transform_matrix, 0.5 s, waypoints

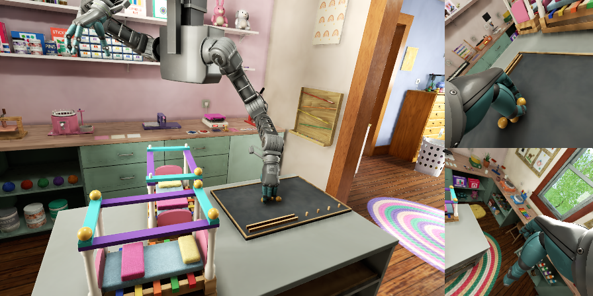R 544 49 517, 0 0 -100, 100 0 0, 96, tips 15 -12 123, 21 106 124, 4 106 125, -13 107 122. L 237 619 23, 0 0 -100, -88 -48 0, 8, tips 15 -30 124, 16 -62 125, 7 -44 69, -10 -40 60. Base. Camera 1006 909 507, -79 -51 -34, -56 82 6
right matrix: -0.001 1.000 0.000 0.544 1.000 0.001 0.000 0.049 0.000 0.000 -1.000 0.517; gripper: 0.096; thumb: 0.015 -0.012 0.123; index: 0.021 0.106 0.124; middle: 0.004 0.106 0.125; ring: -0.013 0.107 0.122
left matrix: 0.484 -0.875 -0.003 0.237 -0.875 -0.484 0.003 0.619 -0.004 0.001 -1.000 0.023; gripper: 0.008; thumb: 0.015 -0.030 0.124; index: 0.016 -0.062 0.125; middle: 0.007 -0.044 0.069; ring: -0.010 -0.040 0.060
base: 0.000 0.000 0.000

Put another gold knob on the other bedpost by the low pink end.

left matrix: 0.488 -0.873 -0.004 0.243 -0.873 -0.488 0.003 0.616 -0.005 0.002 -1.000 0.060; gripper: 0.000; thumb: 0.016 -0.037 0.122; index: 0.016 -0.056 0.123; middle: 0.007 -0.045 0.064; ring: -0.010 -0.042 0.057
